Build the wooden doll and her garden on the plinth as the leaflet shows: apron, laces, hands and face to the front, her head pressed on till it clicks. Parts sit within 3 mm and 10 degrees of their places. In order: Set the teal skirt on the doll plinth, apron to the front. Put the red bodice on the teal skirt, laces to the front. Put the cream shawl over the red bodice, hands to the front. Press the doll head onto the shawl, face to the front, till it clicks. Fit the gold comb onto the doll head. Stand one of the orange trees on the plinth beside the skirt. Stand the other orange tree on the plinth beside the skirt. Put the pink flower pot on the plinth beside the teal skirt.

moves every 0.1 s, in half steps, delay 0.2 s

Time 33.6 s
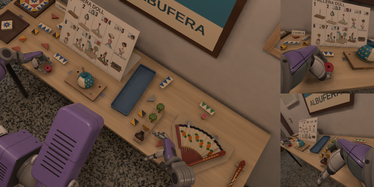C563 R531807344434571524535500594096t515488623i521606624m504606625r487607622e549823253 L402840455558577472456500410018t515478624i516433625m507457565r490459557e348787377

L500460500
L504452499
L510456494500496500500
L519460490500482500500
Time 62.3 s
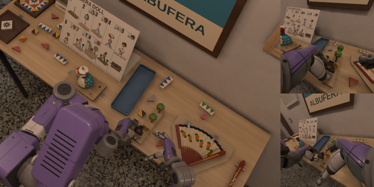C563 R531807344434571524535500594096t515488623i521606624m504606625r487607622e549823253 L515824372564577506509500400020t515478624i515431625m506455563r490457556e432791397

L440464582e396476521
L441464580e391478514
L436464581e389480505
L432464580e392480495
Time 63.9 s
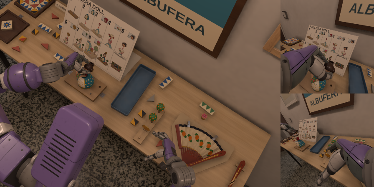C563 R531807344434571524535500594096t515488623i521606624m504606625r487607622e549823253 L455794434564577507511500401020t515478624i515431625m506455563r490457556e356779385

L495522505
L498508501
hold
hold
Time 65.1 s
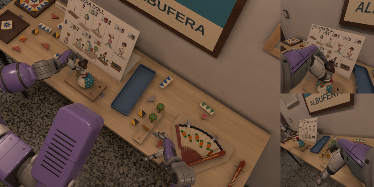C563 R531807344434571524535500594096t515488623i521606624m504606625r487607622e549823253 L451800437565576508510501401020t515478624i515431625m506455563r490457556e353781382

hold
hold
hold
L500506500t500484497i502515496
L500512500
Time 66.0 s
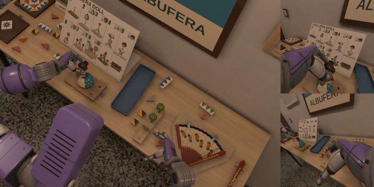C563 R531807344434571524535500594096t515488623i521606624m504606625r487607622e549823253 L451803437565576508510502401020t516478624i515432625m506455563r490457556e353781382

L502516500t501472491i505526490
L502518500
L502518500i503526491
L501516502
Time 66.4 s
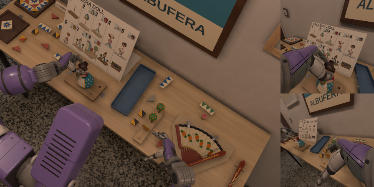C563 R531807344434571524535500594096t515488623i521606624m504606625r487607622e549823253 L451805437565575508510502401019t516478624i517432625m506455563r490457556e352782381

L501516502
hold
hold
hold
hold
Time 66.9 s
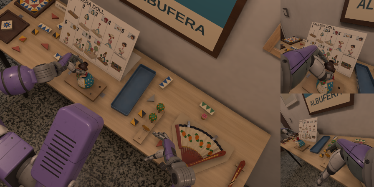C563 R531807344434571525535500594096t515488623i521606624m504606625r487607622e549823253 L451805437566575508510502401019t517478624i516432625m506455563r490457556e352782381

L502508500t500477494i503522493
L502500500t499480495i502519494
L504498501t499482496i502517495
L502498500t499484497i501516496
Lt500485496i502514496
Lt501485497
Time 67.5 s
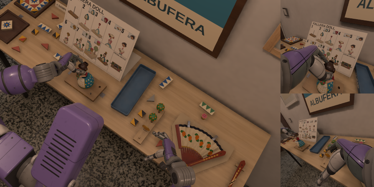C563 R531807344434571524535500594096t515488623i521606624m504606625r487607622e549823253 L451804437565576508510501401020t515478624i516432625m506455563r490457556e352782382

Lt500491498i501509498
hold
Lt500493499i501506499
Lt500497500i500502500
L502502500t501500500i501500500
Lt500501500i500499500
Lt500502500i500499500
Lt500502500i500498500
Lt500505500i500494500m500501502r500501502
Lt500507500i500489500m500501505r500501505
Lt500505500i500491500m500502507r500501505
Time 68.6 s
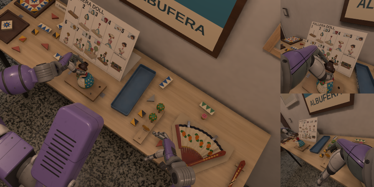C563 R531807344434571524535500594096t515488623i521606624m504606625r487607622e549823253 L451805437565576508510501401025t515482624i515428626m506455563r490457556e353782382

Li500496500m500501507r500501506
L494494500t500493500i500505500m500500506r500501506
L480478499t500493500i500505500
L468462494i500505500
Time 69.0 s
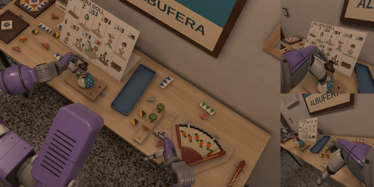C563 R531807344434571524535500594096t515488623i521606624m504606625r487607622e549823253 L451805437565576508510501401034t515487624i515419626m506457571r490459563e352782381

L470454486
L489460479500504500500t501490498i501512498m500500499r500500498
L530476464500512498500t500499500i500502500m500500501r500501500
L567494449499520496500m500500501
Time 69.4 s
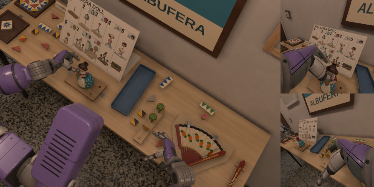C563 R531807344434571524535500594096t515488623i521606624m504606625r487607622e549823253 L446797435565576508510502401024t515480624i515425626m506456574r490459566e349780378

L585502443500522494500r500500501
L587506441500522494500e540498537
L590510438500522494500e546494538
L590514438500522494500
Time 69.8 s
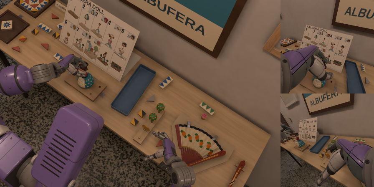C563 R531807344434571524535500594096t515488623i521606624m504606625r487607622e549823253 L460795424568573499496501400022t515479624i515427626m506457575r490460566e356780384

L585522441497520495500
L583528442497520495500
L583536442498522493500
L583542442498522493500
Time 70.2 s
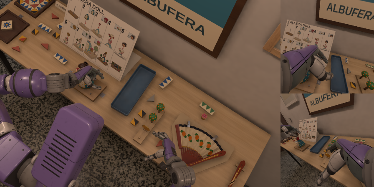C563 R531807344434571524535500594096t515488623i521606624m504606625r487607622e549823253 L479799410569571487481501402023t515479624i515427626m506457575r490460566e368781392

L580548444497522495500e565522527
L578552445497520495500e566524523
L576554445497520495500e567532519
L575554447498520493500e569538513
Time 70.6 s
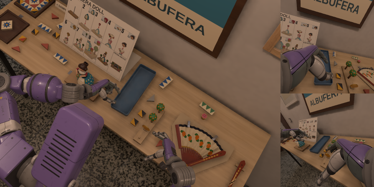C563 R531807344434571524535500594096t515488623i521606624m504606625r487607622e549823253 L496808397569568474465500406023t515479624i515427626m506457575r490460566e382786398

L572552450500518494500
L568550453499516496500
L554546464
L539536475
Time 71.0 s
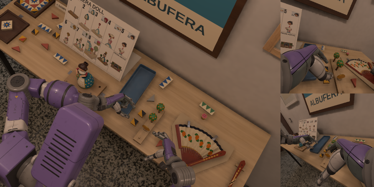C563 R531807344434571524535500594096t515488623i521606624m504606625r487607622e549823253 L512820385567565463452500412023t515479624i515427626m506456575r490460566e397795400

L520518486500500500500
L505504497
L500500502
hold
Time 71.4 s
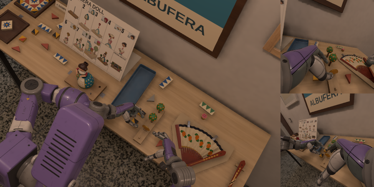C563 R531807344434571524535500594096t515488623i521606624m504606625r487607622e549823253 L520826380566564461450500414023t515479624i515427626m506457575r490460566e403799400

L502502500t500495500i500504500
L507508498t500494500i500505500
L514514493t500494500i500506500
L519518490t500495500i500506500e521510499
L522520487t500496500i500506500e525510498
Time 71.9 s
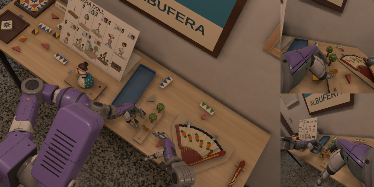C563 R531807344434571524535500594096t515488623i521606624m504606625r487607622e549823253 L520827380566564462450500413016t515475624i515431626m506457575r490460566e405801400

L519518488t500496500i500506500
L517518490t500496500i500506500
L514514493t500496500i501506500
L510510494t500496500i501506500
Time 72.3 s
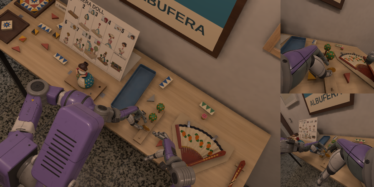C563 R531807344434571524535500594096t515488623i521606624m504606625r487607622e549823253 L525831378566564462450500413007t515470624i515438626m506457575r490460566e409803399

L507506498t500495500i501506500
L503504497t499495500i500506500
Lt499495500i500505499
L500500498t500497500
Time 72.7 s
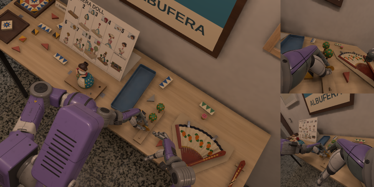C563 R531807344434571524535500594096t515488623i521606624m504606625r487607622e549823253 L527833377566564462450500413000t515464625i516445626m506457575r490460566e411805398

Lt501496498i501506498m500500499r500500499
Lt501494498i501507498m500500497r500500497
Lt501493498i501507498
Li501507498m500500497r500500497
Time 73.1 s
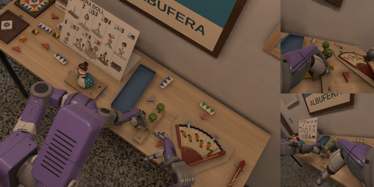C563 R531807344434571524535500594096t515488623i521606624m504606625r487607622e549823253 L527833376566564462450500413000t515463625i516447626m506456574r490460566e411805398

Lm500500497r500500497
Lm500500497r500500497
L500494500
L500476500m500500497r500499498
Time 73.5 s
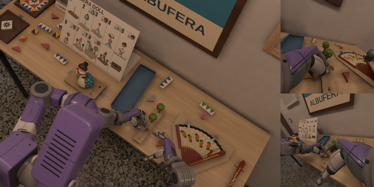C563 R531807344434571524535500594096t515488623i521606624m504606625r487607622e549823253 L527833376566564462450500413000t515463625i516448626m507456570r490460561e411805398

L498458501
L494452507e494466509
L483454518e481462510
L460458537e450462510
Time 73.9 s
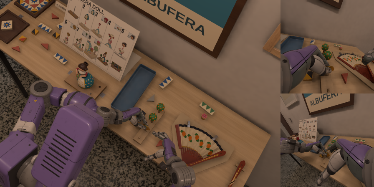C563 R531807344434571524535500594096t515488623i521606624m504606625r487607622e549823253 L527827377566564462450500413000t515463625i517448626m507456567r490459559e411800399

L439460553e426462506
L428460564e411460500
L425462568e409462494
L425464568e410464488
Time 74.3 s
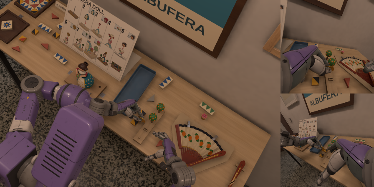C563 R531807344434571524535500594096t515488623i521606624m504606625r487607622e549823253 L517818385566564462450500413000t515463625i517448626m507456566r490459559e397792401

L423462567e414466482
L426462566e423470479
L426462566e434474475
L425462568
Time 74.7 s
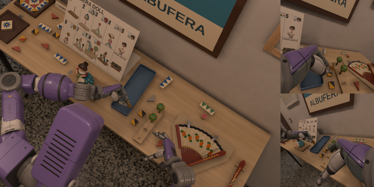C563 R531807344434571524535500594096t515488623i521606624m504606625r487607622e549823253 L501810400566564462450500413000t515463625i517448626m507456566r490459559e379785397

L425466568
L425464568
L425462568
L425462568
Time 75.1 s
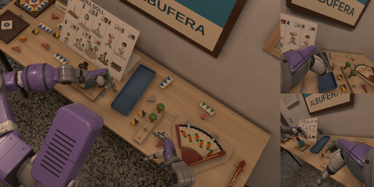C563 R531807344434571524535500594096t515488623i521606624m504606625r487607622e549823253 L484802415566564462450500413000t515463625i517448626m507456566r490459559e367782392

L428464566
L425462568
L426464566
L433472560
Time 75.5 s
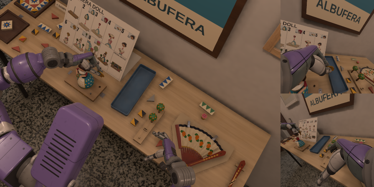C563 R531807344434571524535500594096t515488623i521606624m504606625r487607622e549823253 L468793430566564462450500413000t515463625i517448626m507456566r490459559e361781388

L447488548
L467510531
L486524513500500500500
L497516505
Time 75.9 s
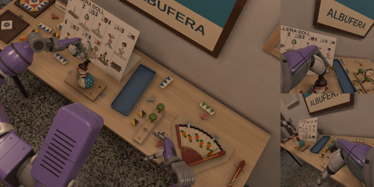C563 R531807344434571524535500594096t515488623i521606624m504606625r487607622e549823253 L455789442566564461450500414000t515463625i517448626m507456566r490459559e360781388

L500506502
hold
hold
L499500498498496501500
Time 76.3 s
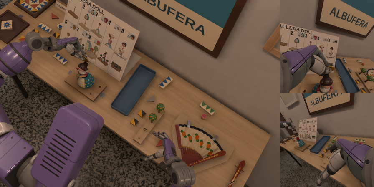C563 R531807344434571524535500594096t515488623i521606624m504606625r487607622e549823253 L454792443566564461450500414000t515463625i517448626m507456566r490459559e360782388

L499500498497492503500
L498502500
L500504500t502492497i501505498
L500506500
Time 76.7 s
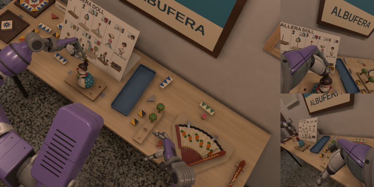C563 R531807344434571524535500594096t515488623i521606624m504606625r487607622e549823253 L454792442567565463453498412000t515463625i517448626m507456566r490459559e359781387

L500508500
L500508500
L500508500
L500508500
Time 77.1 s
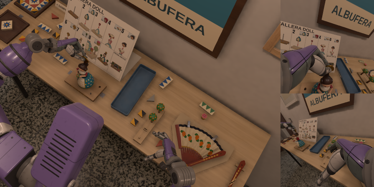C563 R531807344434571524535500594096t515488623i521606624m504606625r487607622e549823253 L454794442567565463453498412000t516462624i517447626m507456566r490459559e359782387

L500508500
hold
Lt500495499i501507498
hold
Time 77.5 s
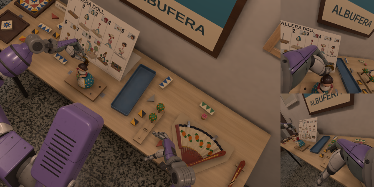C563 R531807344434571524535500594096t515488623i521606624m504606625r487607622e549823253 L454794443567565463453498412000t517461624i517447626m507456566r490459559e359782387

hold
L500508500
L500512500
L500514498
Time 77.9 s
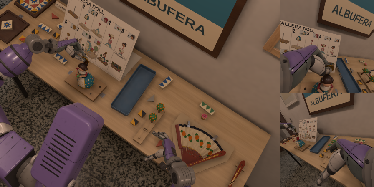C563 R531807344434571524535500594096t515488623i521606624m504606625r487607622e549823253 L454795443567565463453498412000t516462624i517447626m507456566r490459559e359782387

L500510500500498500500
L500506500
hold
hold
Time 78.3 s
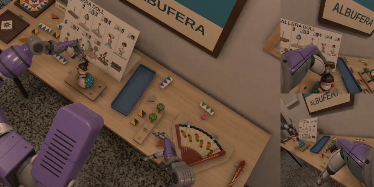C563 R531807344434571524535500594096t515488623i521606624m504606625r487607622e549823253 L454797443567565464454498411000t516462624i517447626m507456566r490459559e359783386

L500508500
L500514500t499494498i501507498
L500518500
L500516500
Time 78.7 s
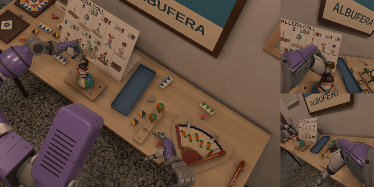C563 R531807344434571524535500594096t515488623i521606624m504606625r487607622e549823253 L454798442567565464454498411000t516462624i516447626m507456566r490459559e358783386

hold
hold
L500506500
Le500494502
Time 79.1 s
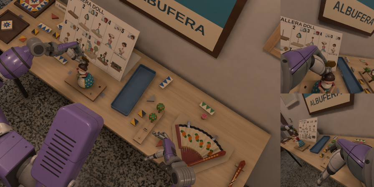C563 R531807344434571524535500594096t515488623i521606624m504606625r487607622e549823253 L454799442567564464454498411000t518462624i516447626m507456566r490459559e358783386

Lt496494498
hold
hold
L500512500
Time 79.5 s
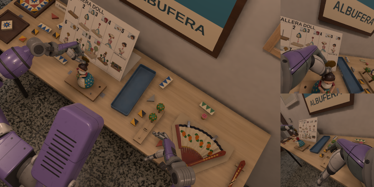C563 R531807344434571524535500594096t515488623i521606624m504606625r487607622e549823253 L454799442567564464454498411000t518462624i516447626m507456566r490459559e358782386

L500518500
L500522500
L502524500
L502522499
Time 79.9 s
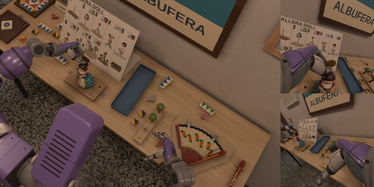C563 R531807344434571524535500594096t515488623i521606624m504606625r487607622e549823253 L454800443568564464454499411000t520460624i516447626m507456566r490459559e358783386

hold
Lt491497499i501508497
hold
hold
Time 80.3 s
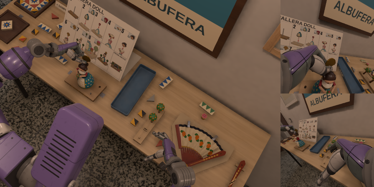C563 R531807344434571524535500594096t515488623i521606624m504606625r487607622e549823253 L454801443568564464454499411000t522460624i516447626m507456566r490459559e358783386

L500514498
L500508498
L500504498
L500500498
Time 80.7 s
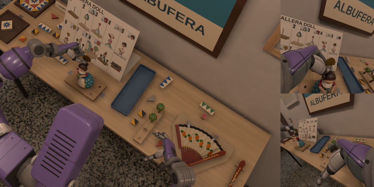C563 R531807344434571524535500594096t515488623i521606624m504606625r487607622e549823253 L454801443568564464454498411000t522459623i516446626m507456566r490459559e358783386

L500496498
L500492500
L500488500
L500486500
